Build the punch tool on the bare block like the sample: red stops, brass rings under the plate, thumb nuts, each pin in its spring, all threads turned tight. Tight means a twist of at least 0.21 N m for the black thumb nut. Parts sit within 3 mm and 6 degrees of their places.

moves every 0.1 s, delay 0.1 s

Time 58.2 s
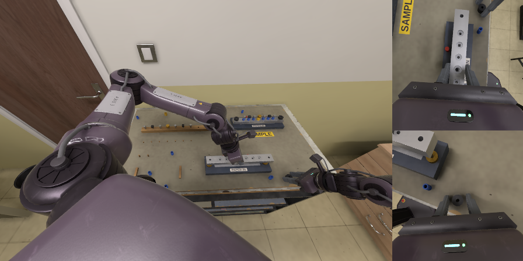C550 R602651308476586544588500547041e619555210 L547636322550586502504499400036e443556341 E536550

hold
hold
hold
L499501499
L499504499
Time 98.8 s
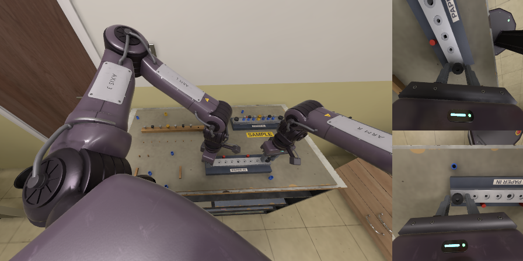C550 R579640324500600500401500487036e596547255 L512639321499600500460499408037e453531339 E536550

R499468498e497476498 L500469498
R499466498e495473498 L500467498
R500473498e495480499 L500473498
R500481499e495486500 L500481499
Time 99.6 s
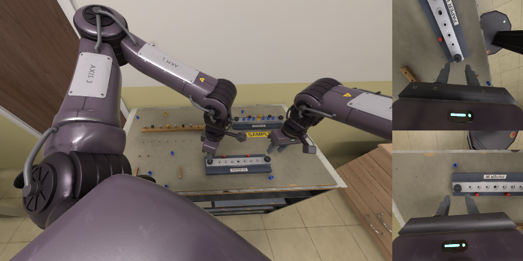C550 R580622324500600500401500487036e594530254 L512622321500600500460500408037e446522336 E536550

hold
hold
B500500501
B501498508
B503495520
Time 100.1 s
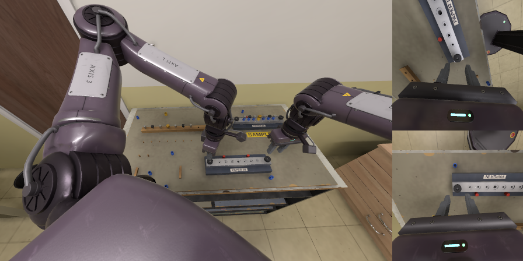C550 R579622324500600500401500487036e594529254 L512622321500600500460500408037e446522336 E536550

B505491534
B507487547
B509485558
B510483565
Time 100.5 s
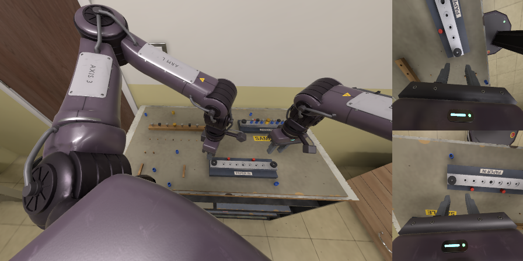C550 R580622324500600500401500487036e594529254 L512622321500600500460500408037e447522336 E536550

B510482569
B510482570
B511483569
B510484564
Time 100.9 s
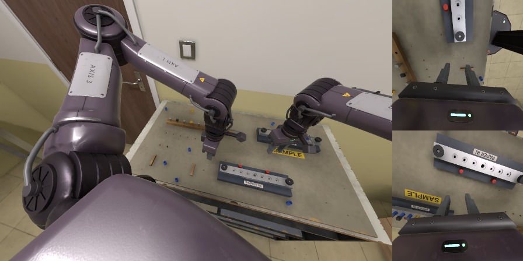C550 R579622324500600500401500487036e593529254 L512622321500600500460500408037e446522336 E536550

B508485556
B507488546
B505491533
B503495520
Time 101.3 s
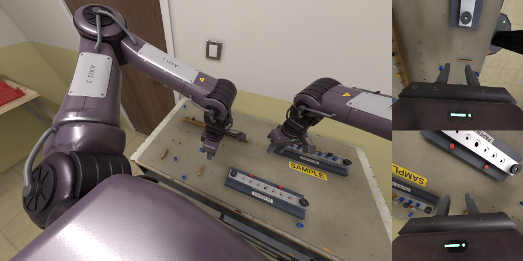C550 R579622324500600500401500487036e593529254 L512622321500600500460500408037e446522335 E536550

hold
hold
hold
hold
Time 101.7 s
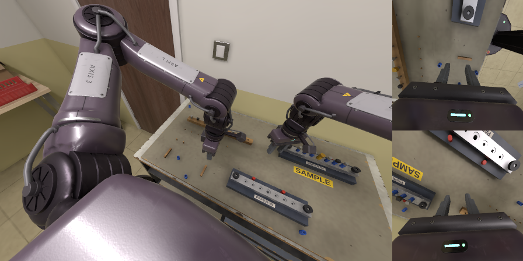C550 R579622324500600500401500487036e594529254 L512622321500600500460500408037e446522336 E536550

hold
E496500
E477500
E446500
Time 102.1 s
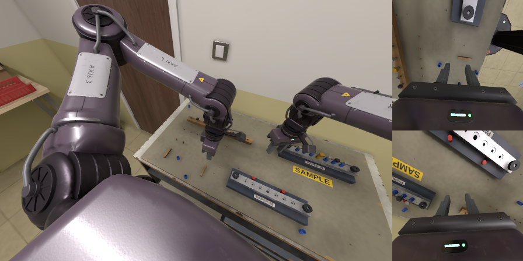C550 R579622325500600500401500486036e593529255 L511622321500600500461500408037e445522335 E535550

E414500
E393500
E390500
E406500
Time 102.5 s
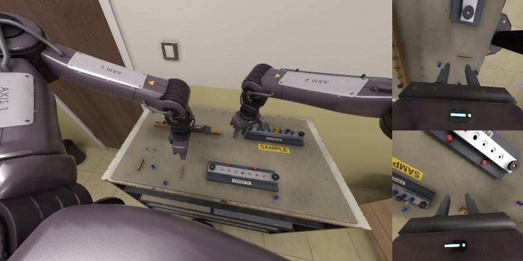C550 R539622348500600500413500451036e578529288 L478622320500600500497500400037e412522310 E514550

E438500
hold
hold
hold
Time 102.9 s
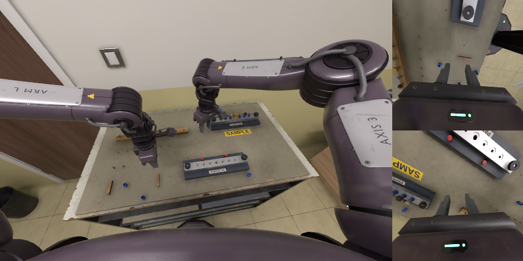C550 R507622355500600500429500430036e560529308 L455622312500600500524500403037e394522284 E499550

hold
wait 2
L490502495502498496491
L478504490504497492500
L471507487505496490500e456519454
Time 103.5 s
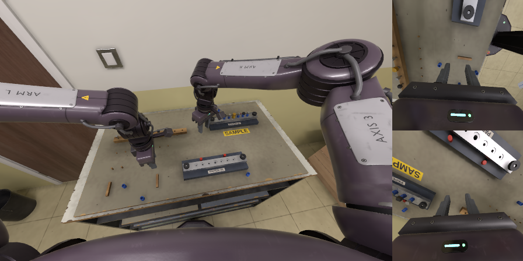C550 R506622355500600500429500429036e559529308 L452622311502600501526500403037e389523280 E498550

L468509485505495488500e456528442
L469510485505495487500
L470511486505495488500
L472512487504496489500
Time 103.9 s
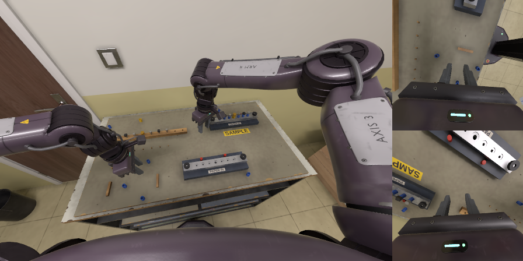C550 R506622355500600500429500429036e560529308 L440626305520597509532502405028e371537254 E498550

L473514487504496488500e495554433
L471519487504495488500e505541436
L469524486503495488500e509519445
L477523489503497491500e507503466
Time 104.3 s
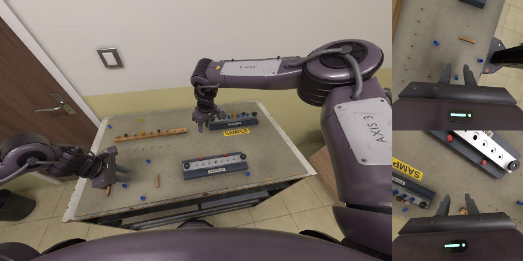C550 R506622355500600500429500429036e560529308 L426633300537591517539501408028e367560223 E498550

L487519493502498496500e502494489
L495513497501499498500e499492501
L499508500e498494505
Le498496505
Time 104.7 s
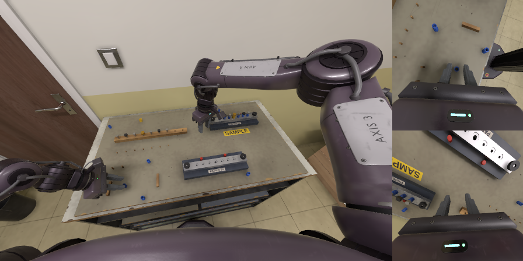C550 R506622356500600500429500429036e560530309 L419642297545587521542500409028e369560213 E498550

hold
hold
hold
L502505499
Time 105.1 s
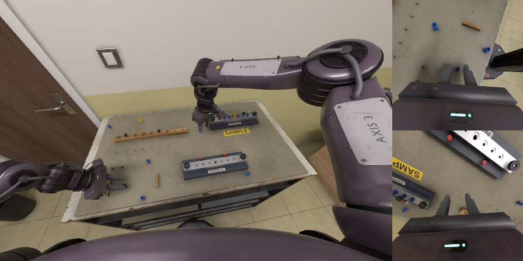C550 R506622355500600500429500429036e560529309 L419643297545587521542500409028e369559213 E498550

L502511500e496491513
L501512500
L501511499
L501507498
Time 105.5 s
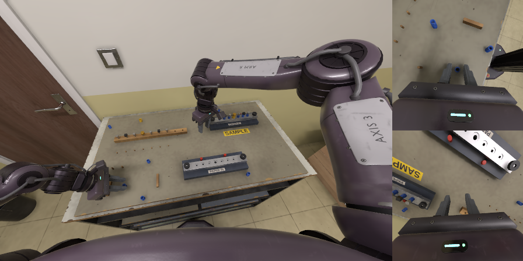C550 R506622355500600500429500429036e560530309 L419647297545587521542500409028e368557216 E498550

L501503498
L501501499e498496507
hold
hold
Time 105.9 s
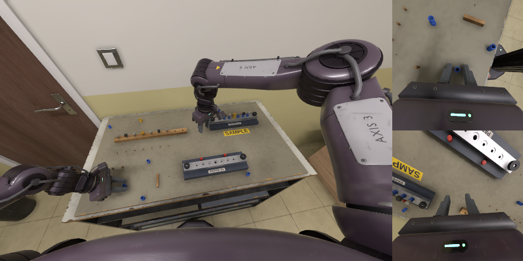C550 R506622355500600500429500429036e560530309 L419650297545587521542500409028e368556218 E498550

hold
R501499498500500500492 L501499499500500500472
hold
R501499499
hold
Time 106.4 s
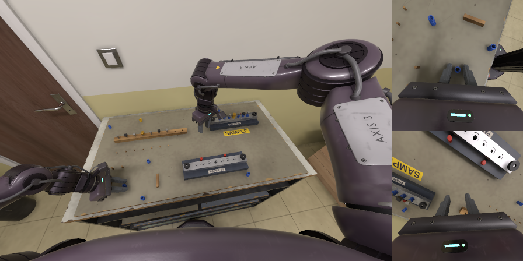C550 R506622355501600500429500429036e560529309 L419650297545587521542500409028e368555218 E498550

hold
hold
R502500500501499500500 L501497499
R504500506502492501500 L501487499
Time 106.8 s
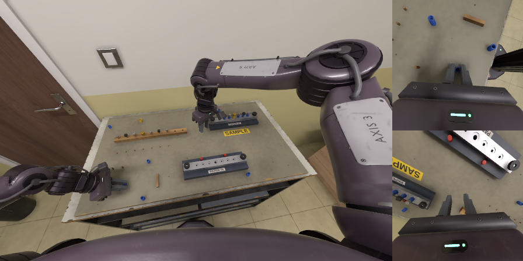C550 R506622355501600500429500429028e560529309 L419650297545587521542500409014e368555218 E498550

R508499513504484501500 L505476500
R512499521506476500500 L520472503
R514501527508469499500 L537473508
R515502532509464499500 L549478512
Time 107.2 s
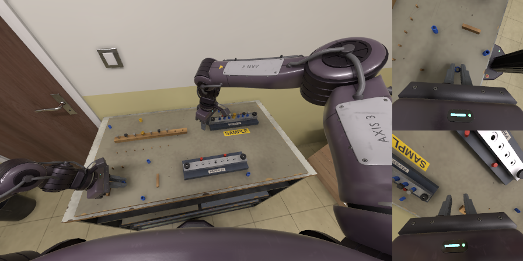C550 R509622362500600505448504415028e561529308 L423641298545586521543500410014e368555217 E498550

R517502535510462497500 L556483513
R517502536511462495500e503508502 L559486514500500500500
R516503535512461494500e507514503 L559488513
R518504535512461493500e507514503 L559490513e512487573
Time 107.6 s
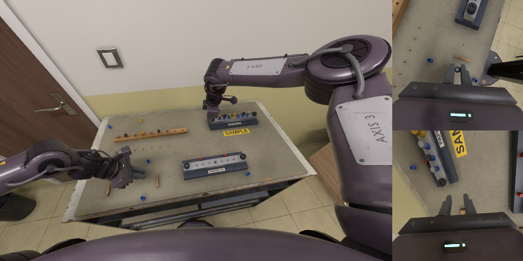C550 R515623377497598519502519402028e562529308 L446633304545587521542500409014e366553237 E498550

R518504535512462491500e504516504 L560492513e523485574
R517505534512462489500e501517504 L560494513
R517506534512463488500e500519504 L560496513
R517507535513463487500e500521504 L560498513
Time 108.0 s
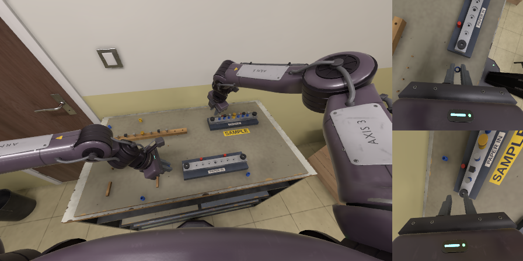C550 R522626393494594534559530425028e565535309 L472630311545587521543500410014e375547269 E498550

R517509535513464485500e497521503 L559500513
R517511534513465484500e492523504 L553503511
R515513533513465483500e491529505 L543507508
R513517529512469484500e487534503 L528510505
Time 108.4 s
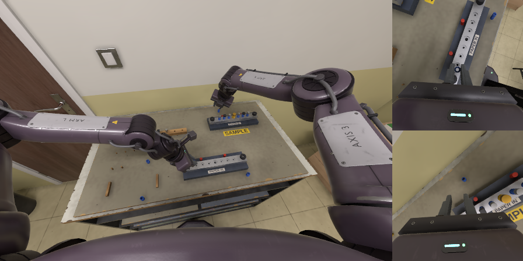C550 R530630409492588547594522474028e564543310 L497630317545587521543500410014e396546293 E498550

R511520524511475486500e483535503 L515512503
R506519516508483490500e481533501 L505510500
R503517508505491494500e481529499 L499506499
R500512501502496497500
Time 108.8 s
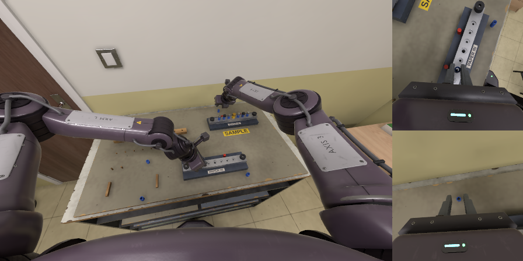C550 R535639421490582557599503514028e559556311 L506635319545587521543500410014e404549298 E498550

R500505498
R500501497
hold
hold
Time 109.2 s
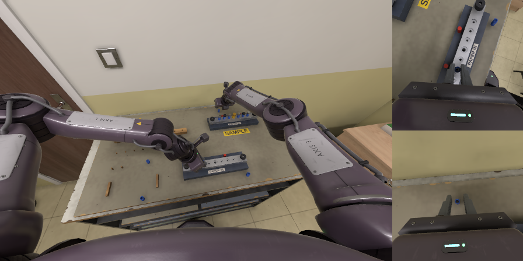C550 R535642423490581558598500518028e556561311 L506636319545587521543500409014e404549298 E498550

R501498496
hold
hold
R500499496
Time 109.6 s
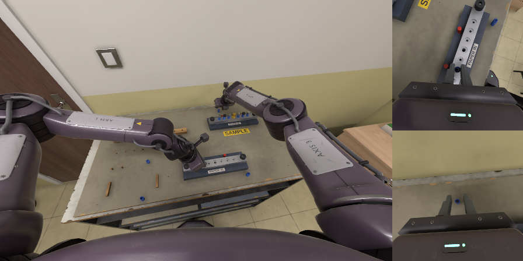C550 R535642423490581558598500517028e556561311 L506636319545587521543500409014e404549298 E498550

hold
R500499495 L500500499
R499498494
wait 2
R501499497
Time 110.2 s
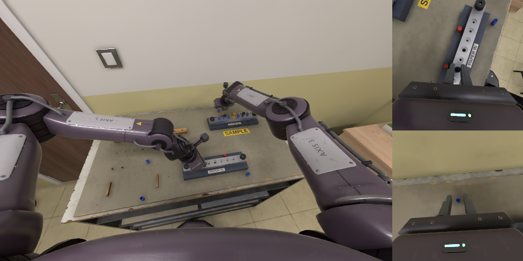C550 R535642422490581558598500517028e557560311 L506636319545587521543500409014e404549298 E498550

L499499499
R500501497 L499500499
R500507497 L500502499
R500511497 L500504499
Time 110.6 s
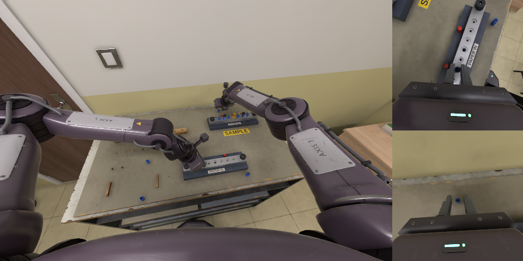C550 R535643422490581558598500517028e556561311 L505636319545587521542500409014e404549298 E498550

R500511497 L500504499
R501508497501500500500 L500504499
R500505496
R501501495 L500501498
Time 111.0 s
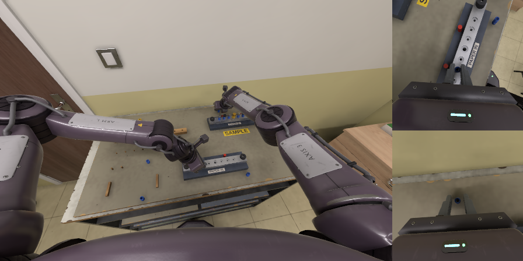C550 R535648423490581558598500518028e552566310 L506638319545587521543500409014e405550299 E498550

R500499495
hold
hold
hold
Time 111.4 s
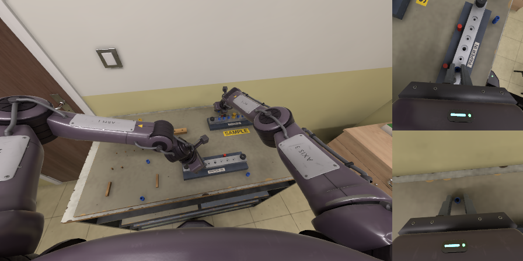C550 R535649423490581558598500518028e551567310 L506639319545587521542500409014e404551299 E498550

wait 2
R501497495
hold
R501497495
hold
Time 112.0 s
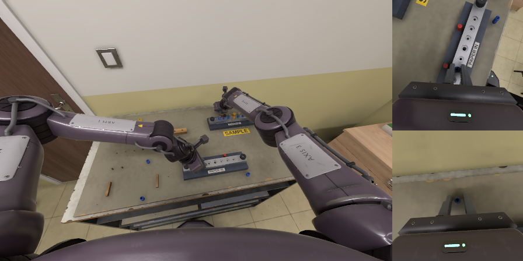C550 R535649423490581558598500517028e552567310 L506639319545587521543500409014e405551299 E498550

hold
R501498495500500500472 L500499499500500500513
hold
hold
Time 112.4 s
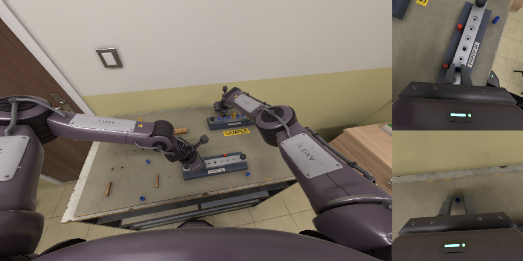C550 R535649422490581558598500518028e553566310 L506639319545587521543500409014e405551299 E498550

R500499496
hold
hold
hold
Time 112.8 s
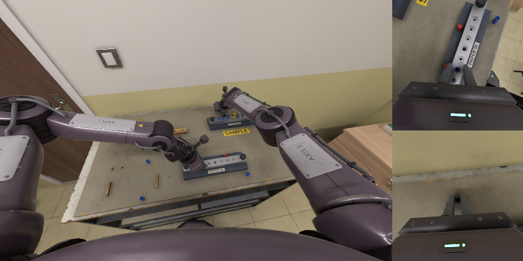C550 R535649422490581558598500518013e552567310 L506639319545587521543500409027e404551299 E498550

L500500499
R501497496 L500499499
R501489495 L498490500
R501477495 L496480502500498500500
R502468489500497500500 L486481511500494500500
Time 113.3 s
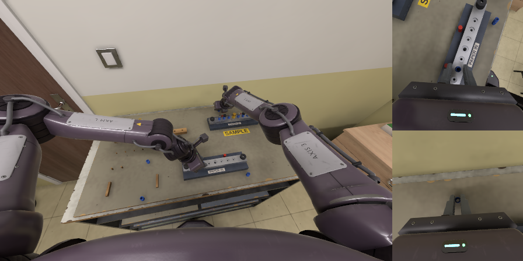C550 R535646422490581558598500517013e554565310 L505636319545587521543500410027e404550298 E498550

R501464481500494500500e539470498 L473488521501490500500
R501465473500491500500e545474492 L465492528500487500500
R501470462499486500500e552480485 L460495531500485500500
R502476453499482500500 L457498534500483500500
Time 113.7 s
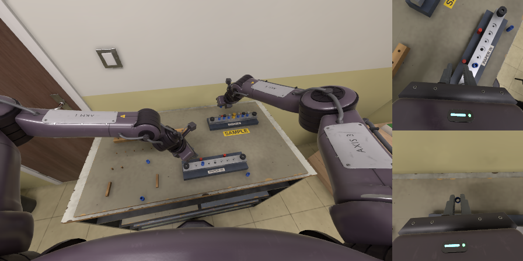C550 R535631413484581557596500528013e573551309 L493631330541587528557500418027e396547293 E498550

R502482445500478500500 L454499537500482501500
R502488439500476500500 L452499539500482501500
R503494438499476501500 L451500539501481500500
R503498437499476501500 L450502540501481500500
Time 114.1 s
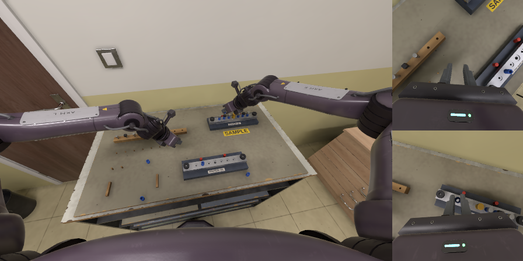C550 R536624389466580549582499558013e597543297 L472631347531587538578500437027e388547286 E498550

R502501437499476500500 L450503540500481500500e497500497
R502503437499476500500 L451503539500481500500
R503506437499475500500e520499473 L451503539500481500500
R503507438499475500500 L451504539500481501500
